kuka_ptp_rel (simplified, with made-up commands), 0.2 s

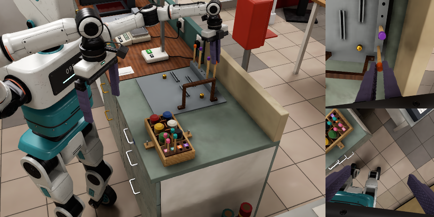R joints 152 25 -123 82 -37 100 -135, 410 -158 422, 0 0 -100, 0 -100 0, 128. L joints 101 63 -89 48 93 -94 -42, 527 581 197, 16 -8 -98, 47 88 0, 14. Torso joints 400. Base. Camera 905 -733 1024, -35 68 -64, 89 45 -1

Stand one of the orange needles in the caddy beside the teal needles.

R: PTP_REL {A1 -0.08, A2 -0.04, A3 -0.02, A4 -0.10, A5 -0.02, A6 0.01, A7 -0.06}
L: PTP_REL {A1 2.95, A2 -4.57, A3 0.93, A4 -6.58, A5 -1.69, A6 -3.72, A7 -2.58}
L: GRIP(0.0)
